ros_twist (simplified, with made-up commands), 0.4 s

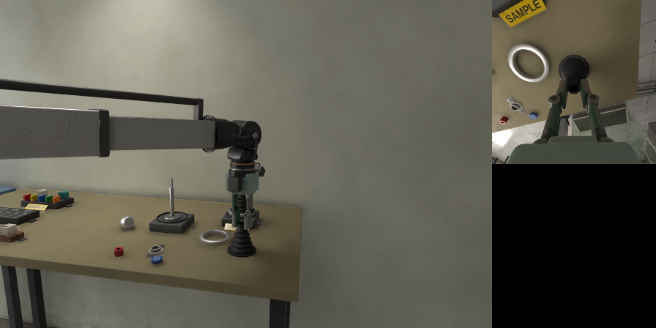R 809 -424 81, 0 0 -100, -15 -99 0, 22. Camera 108 -690 368, 92 34 -18, 35 -94 1

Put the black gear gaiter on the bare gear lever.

twist: {linear: {x: 0.013, y: 0.047, z: 0.137}, angular: {x: 0.00, y: 0.00, z: 0.00}}
gripper: {position: 0.014}
